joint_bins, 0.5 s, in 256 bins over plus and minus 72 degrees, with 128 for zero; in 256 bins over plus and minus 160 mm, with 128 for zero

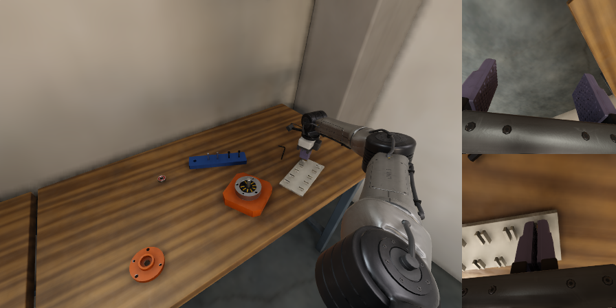R joints 107 116 -120 58 -89 74 -31, 60 -862 899, -1 0 -100, -42 -91 0, 3. L joints 101 27 -86 96 101 -98 71, 517 82 1158, 0 0 -100, 0 -100 0, 94. Torso joints 357. Base. Head -75 40. Camera 182 -82 1516, 20 -74 -65, -97 -26 0

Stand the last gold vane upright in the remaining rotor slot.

119 133 145 153 121 137 144 0 128 128 128 128 128 128 128 255 129 128 128 128 128 128
